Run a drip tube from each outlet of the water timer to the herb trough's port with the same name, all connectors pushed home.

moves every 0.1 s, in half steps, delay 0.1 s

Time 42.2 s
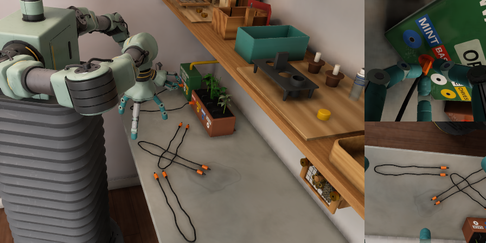C534 R477653478500600500512500599142t500418647i571541647m429541647e459589410 L510727681587542526540409512013t500519646i509492644m490493645e428639656

Li488504494m511503495
L494496496i488502494m511501495
hold
hold
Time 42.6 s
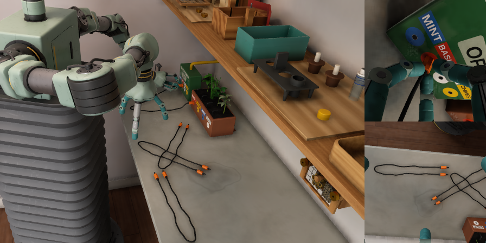C534 R478653478499600500512500599142t500418647i571541647m429541647e459589410 L509728681587541526539409512011t500519646i509495644m490496644e428640656

Li508494502m493493502
Li510493503m491492503
Li511493503m491492503
L496494498i505497501m496498501
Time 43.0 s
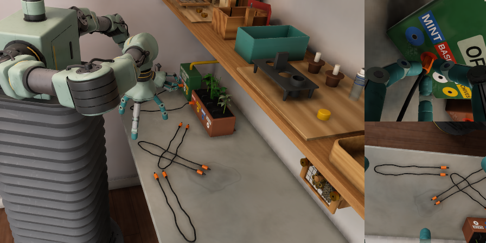C534 R478653478500600500512500599142t500418647i571541647m429541647e459589410 L509728681588541526539409512018t500519646i514492646m486492646e428640656

L490478495i500501500m500501500
L483460489
L472436472500500506500
L466424453497500514500
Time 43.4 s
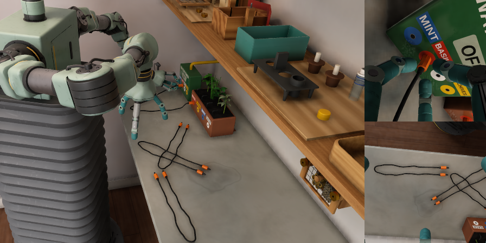C534 R478653478500600500512500599142t500418647i571541647m429541647e459589410 L507725680587541526539409512024t500519646i518490647m482490647e426637657

L468424431492498525500i499500500
L477436414489498535500
L488452405487500539500
L496466403487502539500
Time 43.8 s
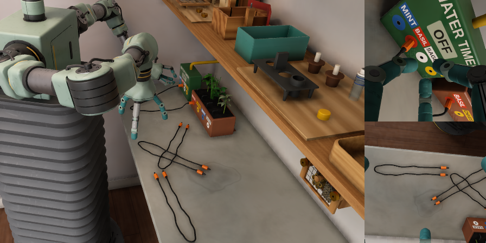C534 R477653478500600500512500599142t500418647i571541647m429541647e459589410 L502713670581553526550415516023t500519646i517490647m483490647e419621662

L504478406487500537500
L508486404487496535500
L510492403487490535500
L511496397487482531500
